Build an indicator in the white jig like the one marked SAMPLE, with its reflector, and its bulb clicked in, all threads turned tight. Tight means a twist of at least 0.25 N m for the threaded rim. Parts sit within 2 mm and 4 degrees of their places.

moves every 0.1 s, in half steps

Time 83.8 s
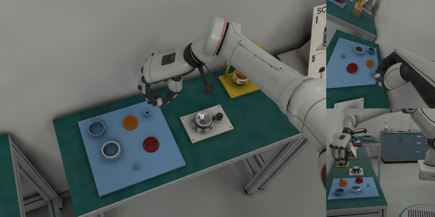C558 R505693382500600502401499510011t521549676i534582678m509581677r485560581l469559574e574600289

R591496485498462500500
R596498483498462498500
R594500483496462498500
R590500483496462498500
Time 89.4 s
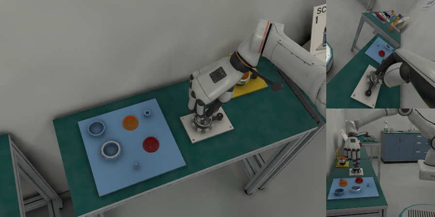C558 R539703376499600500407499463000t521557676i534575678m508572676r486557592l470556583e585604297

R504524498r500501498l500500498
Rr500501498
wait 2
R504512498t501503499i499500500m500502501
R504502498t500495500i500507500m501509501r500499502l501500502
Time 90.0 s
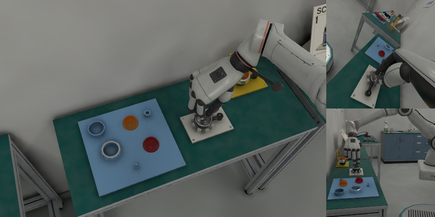C558 R539703376499600500407499463000t521558676i534575678m508573676r486558590l470556581e585605297

R504498498t500486500i501513500m500513501r500500503
R502494496t500484501i501512501m500514501l500500503
R502492496i500513500m500517502r500500502
R502490498i499507500m500509501
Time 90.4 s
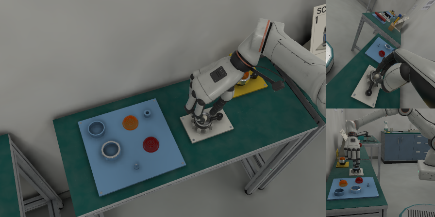C558 R540702376500600500407500463025t521543677i534589678m508589677r486558593l469556584e585604296

R502492498i500503500m500504501
Rt500499500m500499500
Ri500499500
hold
R498494498t500497500i500502500m500502500
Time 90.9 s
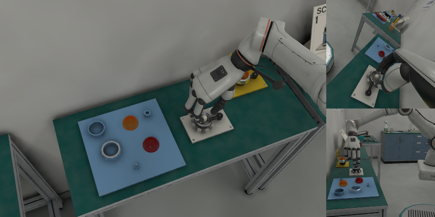C558 R540701376500600500407500463030t521541677i534592678m509592678r486557593l469556584e585604296

R486478499t500492500i500508500m500508500
R466462497t500487500i500512500m500513500
R440468495t500490500
R418484498i500505500
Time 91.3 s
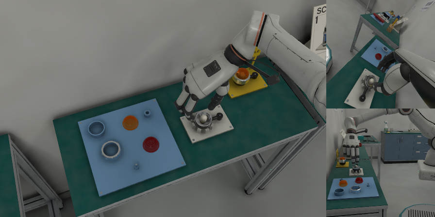C558 R532695375500600500407500463053t521529677i534603678m509604678r486557593l469556584e582603295

R408498497
R406500497
R406498495
R406498495
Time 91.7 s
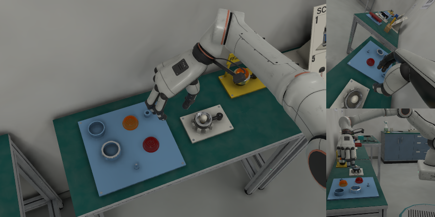C558 R511695375501600500407501463056t521528677i534605678m509605678r486557593l469556584e573609297

R406498497
R406500497
R410500497
R420502498
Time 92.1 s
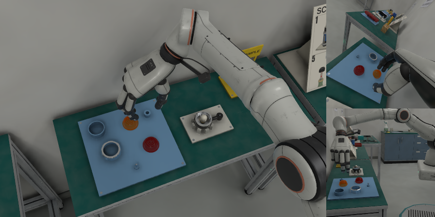C558 R491696375501600500407501463056t521528677i534605678m509605678r486557593l469556584e563618300

R438512497
R460520499
R482512501
R496502500
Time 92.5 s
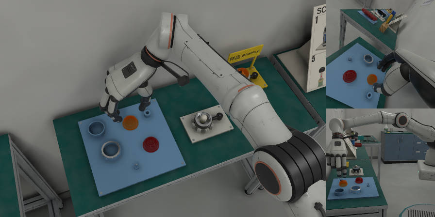C558 R480699375501600500407501463056t521528677i534605678m509606678r486557593l469556584e558625301

hold
hold
R502522500
R502544502
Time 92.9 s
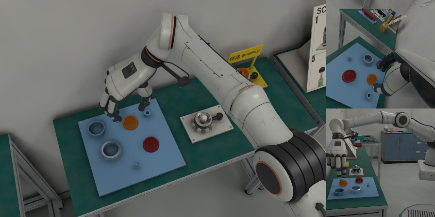C558 R480700375500600501407500463056t521528677i534605678m509606678r486557593l469556584e558624301

R502554500
R502546500
R502536498
R500526498
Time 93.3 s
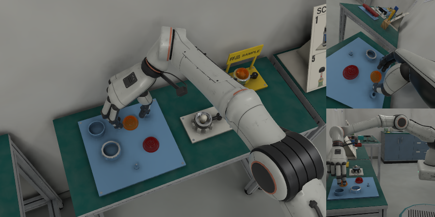C558 R480711375500600500407500463056t521528677i534605678m509606678r486557593l469556584e558628303

R502512498
R502502498
hold
Rt500505500i500497500m500497500
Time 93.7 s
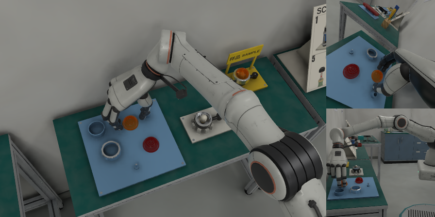C558 R480713375500600500407500463056t521528677i534605678m509606678r486557593l469556584e558628303

Rt500510500i500491500m500492500
Rt500513500i500488500m500488500
Rt500511500i500488500m500488500
Rt500501499i499500499m500501499
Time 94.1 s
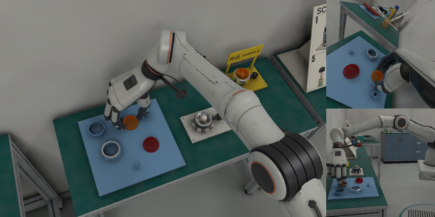C558 R480713375500600500407500463037t521537677i534596679m509595678r486557593l469556584e558628303

Rt501505498i499499499m500503499r500500497l501500497
Rt501504498i499500499r500500496l501501496
Rt501505499i500496499m500498500r500500496
Rt501505499i500494499r500500496l501501497
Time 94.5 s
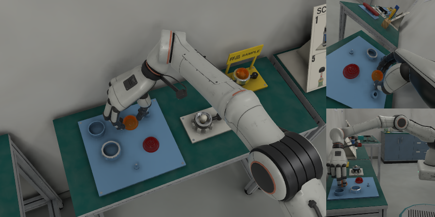C558 R480713375500600500407500463038t521538676i534598678m509597677r486557590l470557580e558628303

Rt501506499r500500496l500501497
Rr500501496l500501497
R502494498t501507499i499495499m500498499r499501496l500501497
R502476498r499501496l500501497
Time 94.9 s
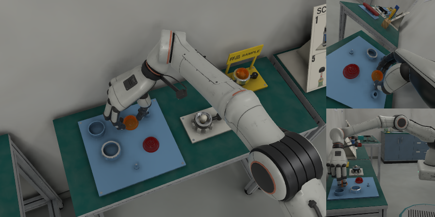C558 R480713375500600500407500463037t521538676i534597678m509596677r486558585l470558577e558628303

R502452498
R504426498r500501497l500501497
R514416497
R546432498t501506499m500499500r500502498
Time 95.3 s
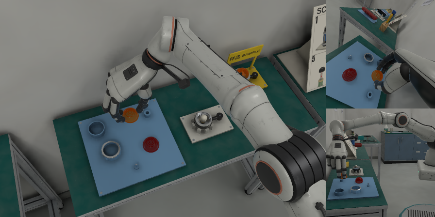C558 R481699375500600501407500463037t521538676i534597678m509596677r486559581l469559573e559623301

R580460500
R602480500
R606492500
R610498501
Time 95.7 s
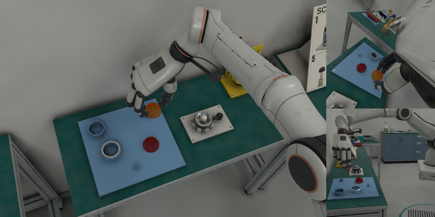C558 R501693375499600502407500463037t521538676i534597678m509596677r486560580l469560573e569611297

R608500499
R608500499
R606500500
R598502500
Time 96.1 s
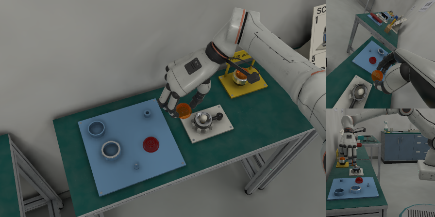C558 R524694376499600501407499463037t521538676i534597678m509596677r486560580l469560573e579604295

R586506499
R562514499
R538522499
R518518499
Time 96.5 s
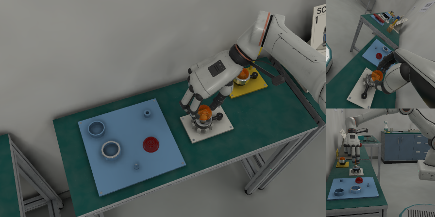C558 R538696376499600501407499463037t521538676i534597678m509596677r486560580l469560573e585603295

hold
hold
hold
R502512500
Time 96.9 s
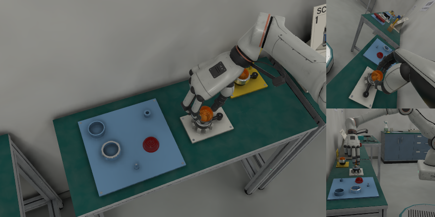C558 R538697376500600500407500463037t521538676i534597678m509596677r486560580l469560573e585603295

R504526500
R504530498
R502522498
hold
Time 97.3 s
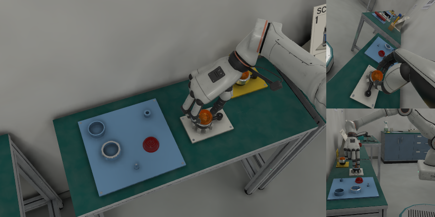C558 R539703376500600500407500463037t521538676i534597678m509596677r486560580l469560573e585605297

R502502498
hold
hold
Rt501503500i499497500
R500496498t500501500i500499500m500499500
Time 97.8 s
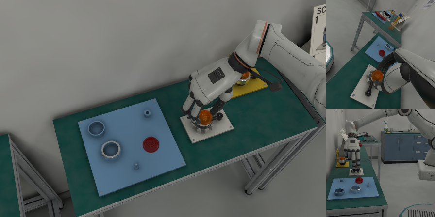C558 R539704376500600500407500463038t521537677i534597678m509596677r486560580l469560573e585605297

Rt500499500i500501500m500501500
Rt500499500i500502500m500502500
Rt500498500i500503500m500503500
Rt500497500i500503500m500504500
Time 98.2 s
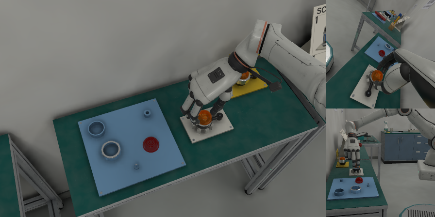C558 R538703376500600500407500463041t521536677i534600679m509598677r486560580l469560573e585605297

Rt500495500i500503500m500504500r500499502l501497503
Rr500497509l500498504
Rm500502501l501497508
Rr500499505
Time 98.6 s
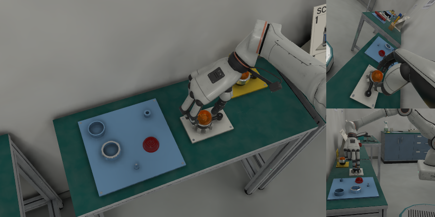C558 R538703376500600500407500463050t521531677i534602679m509602678r486557587l469557578e585605297

R500492498t501498500i500501499m500502500r500500503l500500504
R496466496t501493500i500507500m500507500r500500503l500500503
R485442491500504500500t500492500i500508500m500508500r500500503
R451446480500514500500r500500503l501500502
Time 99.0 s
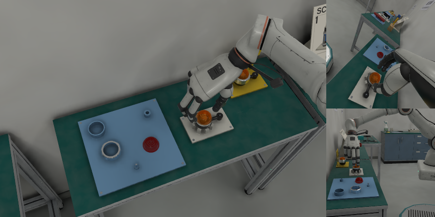C558 R537697375500600500407500464062t521525677i534608678m509608678r486557591l469556583e584602295

R420466468500522500500t500497500l501500502
R403486462500526500500r500500502
R399494460500528500500
R397498458502530502500
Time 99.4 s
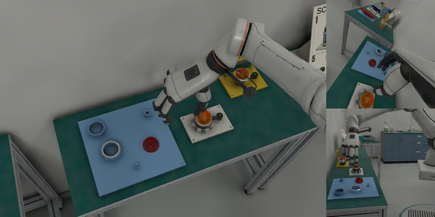C558 R517693368501600499402501482067t521523677i534611678m509611678r486557594l470556585e578596286

R399496458502528502500
R397496458502528502500
R397498460504528502500
R399498460504528502500
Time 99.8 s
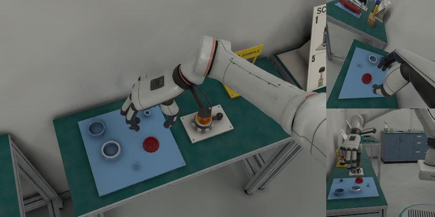C558 R495693360502600499400502503067t521522677i534611678m509611678r486557594l470556585e572592278

R399498460502528504500
R401500460502528504500
R409508463502526502500
R434522473504522502500
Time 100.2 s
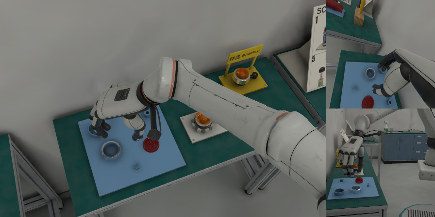C558 R473694352501600499403501524067t521522677i534611678m509611678r486557594l470556585e564592273

R461532483504516502500
R485524491
hold
hold
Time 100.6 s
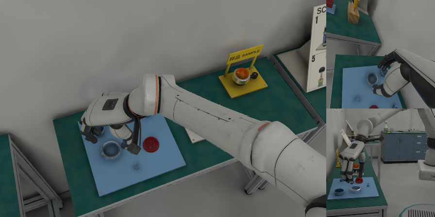C558 R468699350501600500405501531067t521522677i534611678m509611678r486557594l470556585e562593272

hold
R502522500
R502544500
R502554500
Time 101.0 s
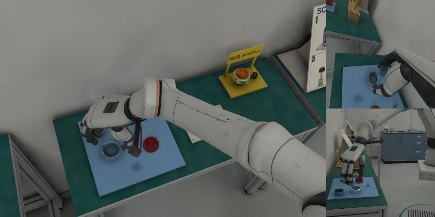C558 R468702350500600500405500531067t521522677i534611678m509611678r486557594l470556585e561594273

R500548500
R502536498
R502526498
R502512498
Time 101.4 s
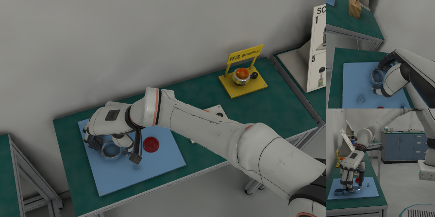C558 R468712350500600500405500530067t521522677i534611678m509611678r486557594l470556585e559597276

R502504498500502500500
hold
Rt500503500i500497500m500497500
Rt500509500i500491500m500491500
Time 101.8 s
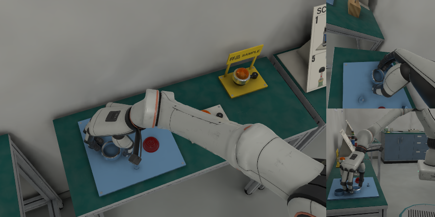C558 R468713350500600500405500531066t521523677i534610678m509610678r486557594l470556585e558597276

Rt500512500i500487500m500487500
Rt500502500i499499500m500499500
Rt501504499i499499499m500501499r500500498l500500498
Rt501509498i499497498m500499498r500500496l501500496
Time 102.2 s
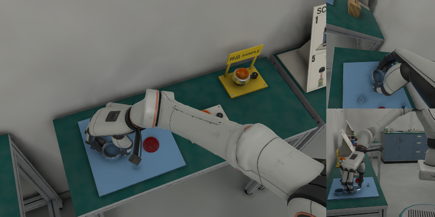C558 R468713350500600500405500531054t521529677i534605678m509604678r486557594l470556584e558597276

Ri500495499r500500496
Rt500509499i500493499m500495499r500500496l501501496
Rr500500496l501501496
Ri499493499r500500496
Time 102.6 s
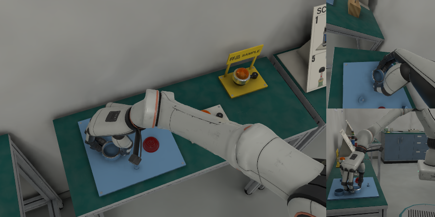C558 R468713350500600500405500531051t521530677i534604678m509602677r486557588l470557579e558597276

Rm500497499r500501496l500501497
R502494498t502512498i499493499m500496499r500501496l500501497
R502476498t502518496i499490498m500493498r499501496l500501497
R502454498500502500500t502520496m500492498r499501497l500501497
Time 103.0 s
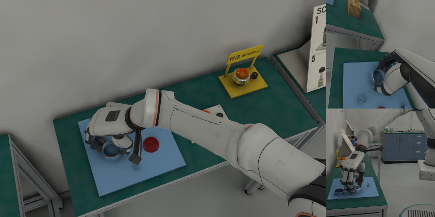C558 R468712350500600500405500531050t521531676i534603678m509601677r486558583l470558575e559596276

R502430500500516502500t502520496i499488498m500491498r499501497
R504418500500532500500r500502498l500501498
R520428504500540500500l500501499
R537450511502544500500
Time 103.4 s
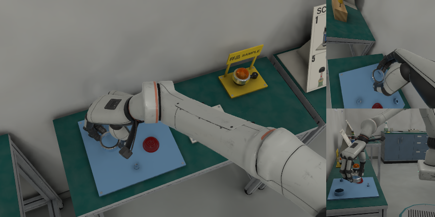C558 R469696351499600500413500550050t521531676i534603678m509601678r486560580l469559572e564590268

R551466516500544498500r499502499
R557476519500544498500
R563490521502546498500
R567498521502546498500
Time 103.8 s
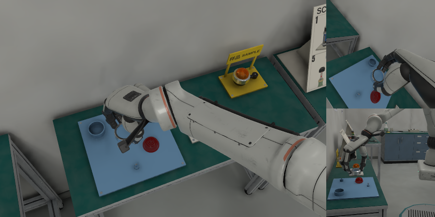C558 R481692355499600500435499576050t521531676i534603678m509601678r485561579l469560572e569585262

R571500522500546496500
R574498524500548496500
R578498526500552496500
R588498531502560496500
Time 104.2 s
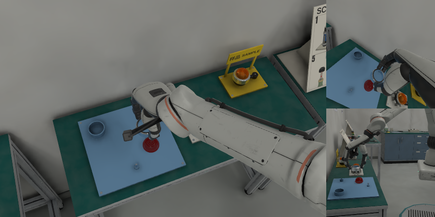C558 R496692360499600499467500594050t521531676i534603678m509601678r485561579l469560572e573582259

R598500534502566496500
R602498534500570496500
R602500534500570496500
R600500534500568496500
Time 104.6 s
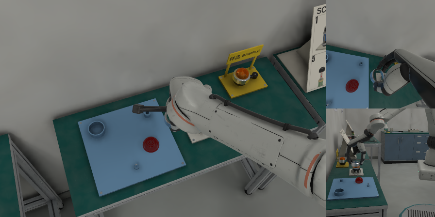C558 R517692367498600500517500599050t521531676i534603678m509601678r485561579l469560572e575582260

R596502532500566496500
R584504527500558496500
R571510522498546496500
R547520516498530496500
